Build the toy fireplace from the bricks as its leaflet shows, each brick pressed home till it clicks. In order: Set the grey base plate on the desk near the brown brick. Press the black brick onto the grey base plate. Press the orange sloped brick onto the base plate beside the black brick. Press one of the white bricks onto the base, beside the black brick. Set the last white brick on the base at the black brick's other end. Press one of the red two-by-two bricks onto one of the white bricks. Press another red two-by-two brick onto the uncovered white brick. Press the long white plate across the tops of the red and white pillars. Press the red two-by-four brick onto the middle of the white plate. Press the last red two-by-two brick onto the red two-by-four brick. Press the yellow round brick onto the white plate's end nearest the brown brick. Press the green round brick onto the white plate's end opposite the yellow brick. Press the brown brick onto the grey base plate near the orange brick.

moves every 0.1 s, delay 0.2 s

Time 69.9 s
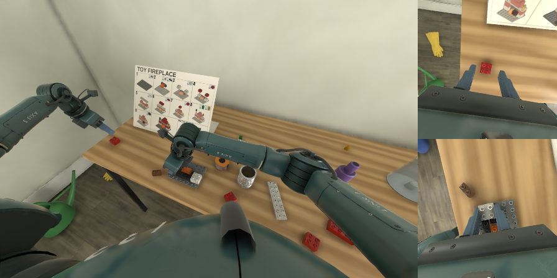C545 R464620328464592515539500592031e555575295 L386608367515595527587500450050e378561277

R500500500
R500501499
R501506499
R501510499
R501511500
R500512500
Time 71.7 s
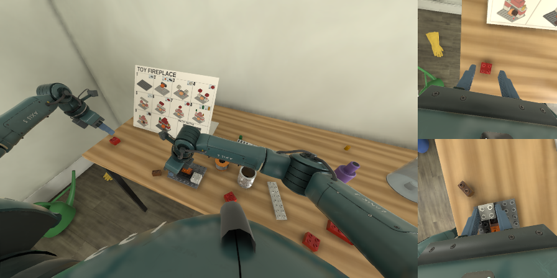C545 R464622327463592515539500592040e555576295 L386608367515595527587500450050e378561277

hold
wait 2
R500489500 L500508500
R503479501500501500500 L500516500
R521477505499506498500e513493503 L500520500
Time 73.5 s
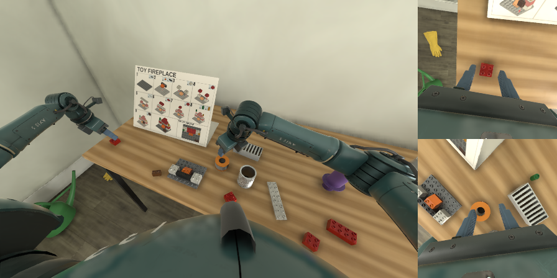C545 R521607341488595530582493556051e594568288 L386616367515595527587500450050e378563277

R554502513501515499500
R555502513500515500500
R554501513500515501500
R555501513501515501500
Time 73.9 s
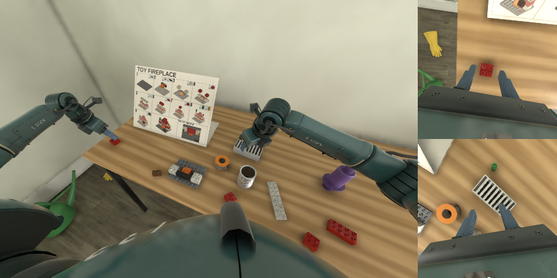C545 R544607346496594533593492536051e605567281 L386616367515595527587500450050e378563277

R554501512501515501500
R554501512500515501500
R555501513500515501500
R555502513501515501500
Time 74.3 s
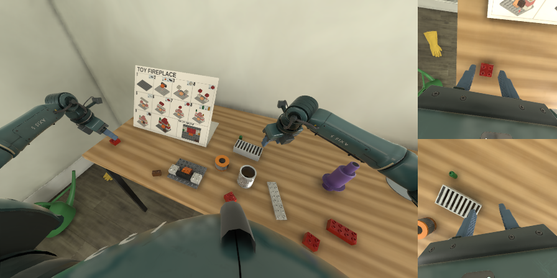C545 R567608352501594534599493515051e612565274 L386616367515595527587500450050e378563277

R554501513501515501500
R554501512501515501500
R555500513502515501500
R554500513502515501500
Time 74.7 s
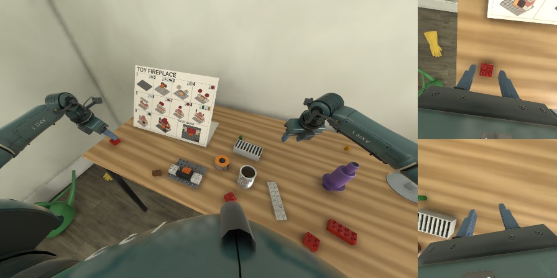C545 R590608357507594533600496493051e616563270 L386616367515595527587500450050e378563277

R554499513502515501500
R554498513503515501500
R552498512503514500500
R543498510503512500500
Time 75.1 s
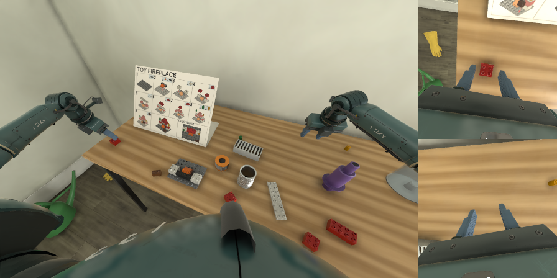C545 R613608363512593534596498471051e617562270 L386616367515595527587500450050e378563277

R533498508503509500500
R523498506502506500500
R514499504501504500500
R506500502
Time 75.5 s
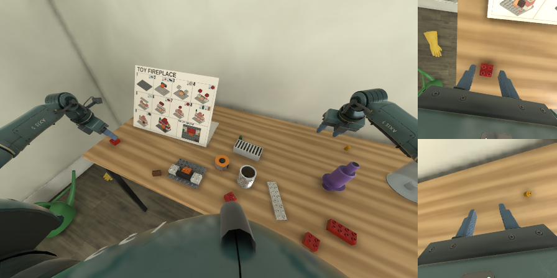C545 R629608366516592535591500458051e616560272 L386616367515595527587500450050e378563277

hold
hold
hold
L500506500500498500500
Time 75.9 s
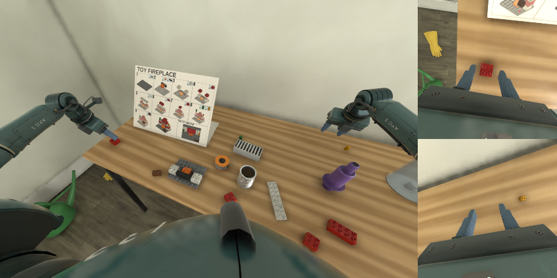C545 R633607367517592535589501454051e615560274 L386616367515595527587500450050e378563277

L500511500500497500500
L500515500
L500515500500499500500
L500514500
L500510499
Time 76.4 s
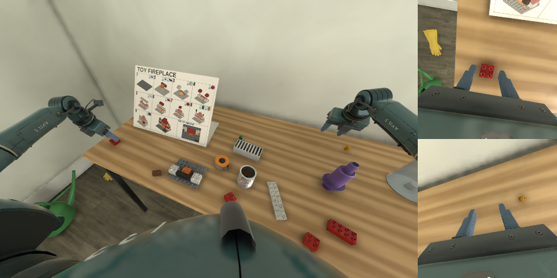C545 R633607367517592535589501454051e615560274 L386620367514595527588500453050e379565277

hold
L500501500
hold
hold
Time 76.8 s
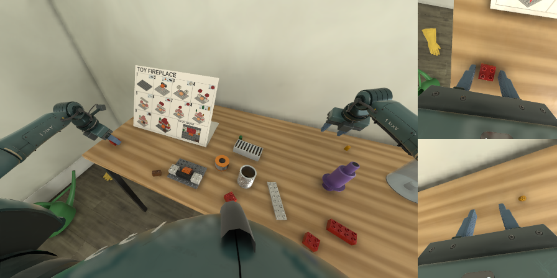C545 R633607367517592535589501454051e615560274 L386624366514595527588500453050e379566277

L500500500500500500460
L500500500500500500460
L500500500500500500460
L500500500500500500461
hold
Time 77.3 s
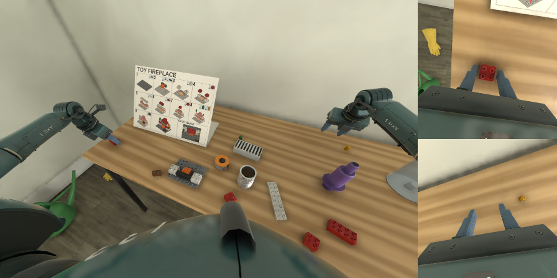C545 R633607367517592535589501454051e615560274 L386624367514595527588500453038e379566277

hold
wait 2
L500491500
L500482500
L500473500
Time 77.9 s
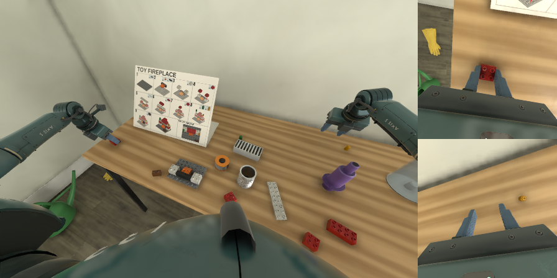C545 R633607367517592535589501454051e615560274 L386624367514595527588500453030e379566277

L500470500
L500474500
L500481500
L500490500
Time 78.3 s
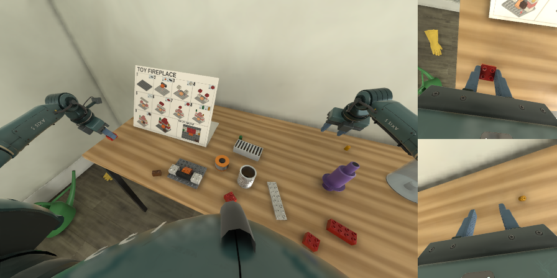C545 R633607367517592535589501454051e615560274 L386612367514595527588501453030e378562277

hold
hold
hold
hold
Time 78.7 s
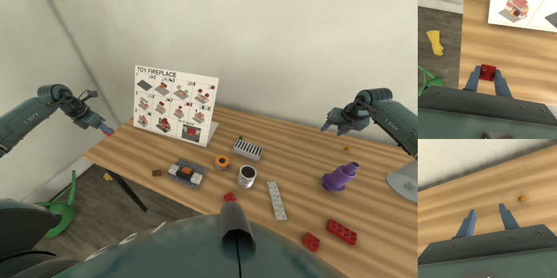C545 R632607367517592535589501454051e615560274 L386609367514595527588500453030e377561277

hold
B499498501
B496494504
B493489507
B491484509
B489479511
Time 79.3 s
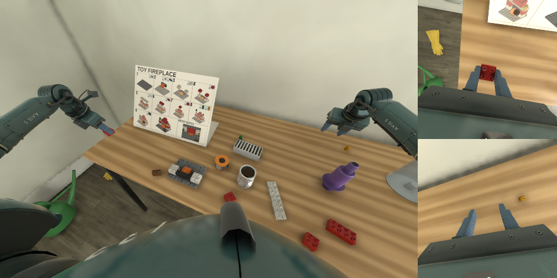C545 R633607367517592535589500454051e615560273 L386609366514595527588500453030e378561277

B486475514
B484471516
B482469517
B481466519
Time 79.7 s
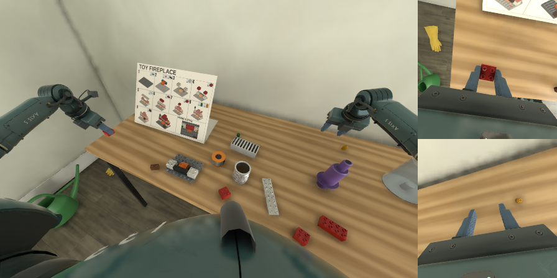C545 R633607367517592535589501454051e616560273 L386609366514595527588500453030e379561275

B480464520
B479462521
B478461522
B478460522
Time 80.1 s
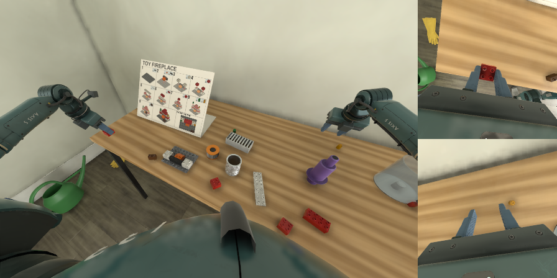C545 R632607367517592535589501454051e616560273 L386609367514595527588500453030e379561275

B478461522
B479462521
R500500500 B479464521
B481466519
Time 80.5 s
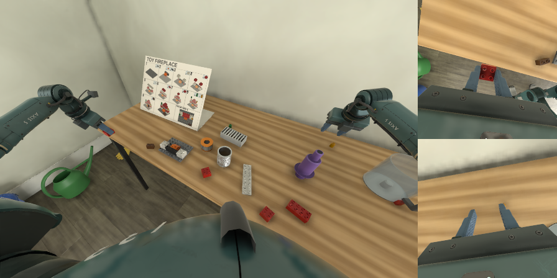C545 R632607367517592535589501454051e615560274 L386609367514595527588501453030e377561277

B482467518
B484470516
B485474515
B487478513
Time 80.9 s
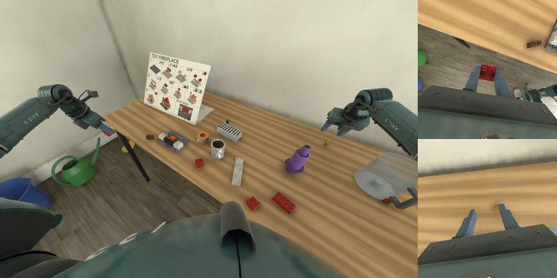C545 R633607367517592535589501454051e615560274 L386609367514595527588500453030e377561277

B490483510
B493487507
B495492504
hold
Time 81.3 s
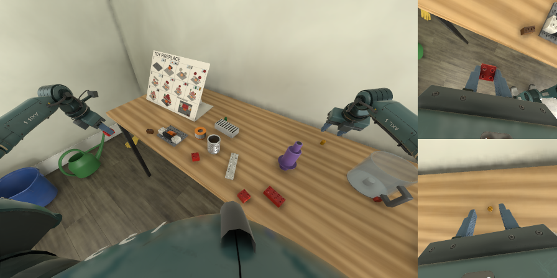C545 R633607367517592535589501454051e615560274 L386609367514595527588501453030e377561277

hold
hold
hold
hold
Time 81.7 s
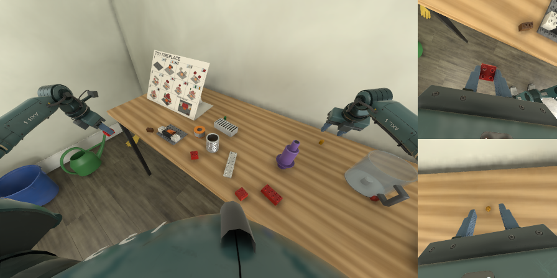C545 R633607367517592535589501454051e615560273 L386609366514595527588500453030e377561277

L516500501501500505500
L532501502502501509500
L545501502503501511500
L549500502503501510500
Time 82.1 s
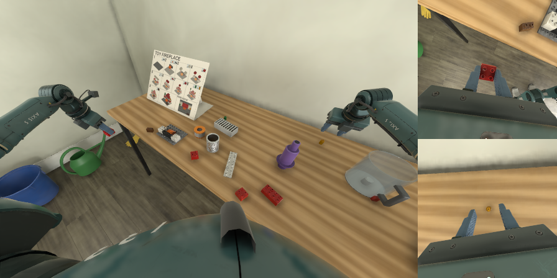C545 R633607367517592535589501454051e615560273 L390609367510595528588505453030e378561277

L550499503502502507500
L550497503502503505500
L550497503502503502500
L551497503501503499500
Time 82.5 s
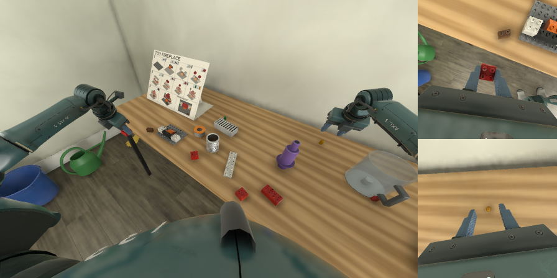C545 R633607367517592535589501454051e615560273 L410609368498595531585518451030e383565283

L550498502499504497500
L551498502498505495500
L551502503498505493500
L549506503497504492500
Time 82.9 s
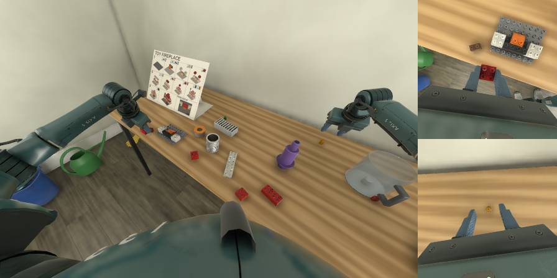C545 R633607367517592535589501454051e615560273 L432608369501595532583517447030e392569291

L545511502496504492500
L538514502496504493500
L527513501497503495500
L517510501498502496500
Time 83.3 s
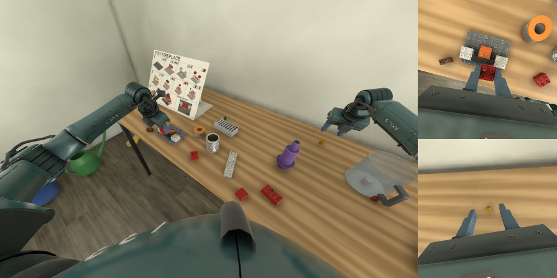C545 R633607367517592535589501454051e615560273 L449610371512595528581507442030e399572296

L507507500
L502506500
L500504500
hold
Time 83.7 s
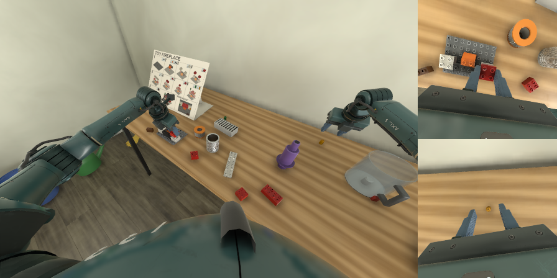C545 R633607367517592535589501454051e615560273 L458615371519595524579500439030e404575299

hold
hold
hold
L499500500
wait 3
L499504501
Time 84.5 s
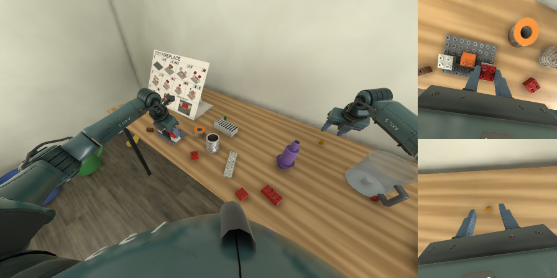C545 R633607367517592535589501454051e615560273 L457616371519595524579500439030e404575298

L499508502
L500511500
L500513499
L500514499
L500513499
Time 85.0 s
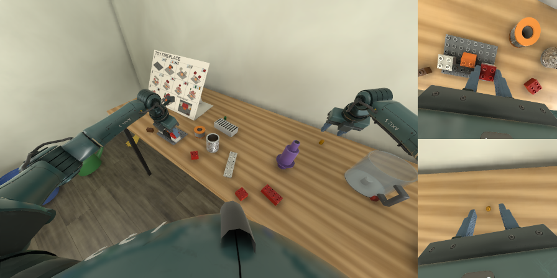C545 R633607368517592535589501454051e615560274 L457617372519595525579500439030e404575298

L500509499
L500505499
L500504499
hold
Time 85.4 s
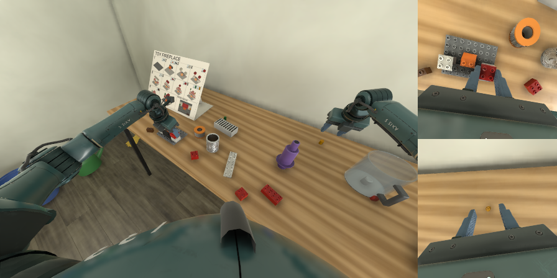C545 R633607367517592535589501454051e615560274 L457617372519595525579500439030e404575298

hold
L500500499
L500497499
L500496500500500501500
hold
